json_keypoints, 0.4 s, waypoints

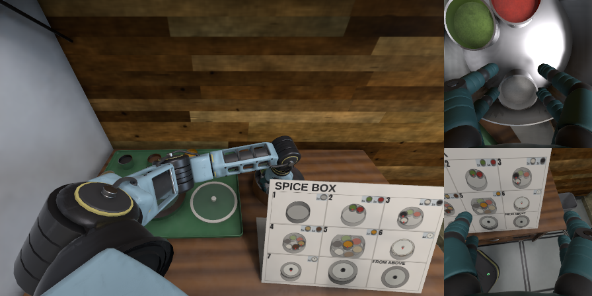R 442 -200 296, 60 43 -67, 61 -79 4, 112, tips 19 -66 131, 19 66 131, -19 66 131, -19 -66 131. L 550 222 51, 17 4 -98, 25 -97 0, 49, tips 19 32 131, 19 -33 131, -19 -34 131, -19 34 131. Base. Head 45 42. Camera 113 58 637, 52 52 -67, 71 -71 0
{"right": {"points": [369.7, -251.3, 376.8, 402.0, -147.6, 293.5, 481.9, -252.3, 298.4], "thumb": [18.6, -65.9, 131.1], "index": [18.6, 65.7, 131.2], "middle": [-18.6, 65.7, 131.2], "ring": [-18.6, -65.7, 131.2]}, "left": {"points": [529.5, 216.8, 169.5, 558.8, 189.0, 51.4, 541.7, 255.4, 51.4], "thumb": [18.6, 32.3, 130.7], "index": [18.6, -32.5, 131.4], "middle": [-18.6, -33.7, 131.2], "ring": [-18.6, 33.9, 131.3]}, "base": [0.0, 0.0, 0.000], "head": [0.785, 0.734]}

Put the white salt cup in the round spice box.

{"right": {"points": [369.7, -250.6, 376.8, 402.2, -146.9, 293.6, 482.0, -251.5, 298.5]}, "left": {"points": [529.9, 216.2, 170.1, 559.8, 185.1, 51.8, 540.8, 259.2, 52.2], "thumb": [18.6, 39.3, 130.7], "index": [18.6, -38.5, 130.4], "middle": [-18.6, -20.7, 128.2], "ring": [-18.6, 20.9, 128.3]}, "base": [-0.1, 0.0, 0.000]}
